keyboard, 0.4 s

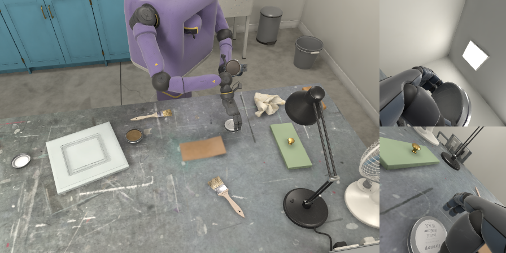R 203 1066 1047, 1 100 1, 29 0 -96, 83, tips 17 -16 101, 26 97 103, 7 97 103. L 209 901 1240, -39 -53 -75, -92 24 31, 69, tips 17 0 106, 26 -84 107, 7 -84 107. Camera 2010, 0 73 69, 100 1 0

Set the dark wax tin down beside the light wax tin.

R> a5 r57 w19 i8 l5 L> x15
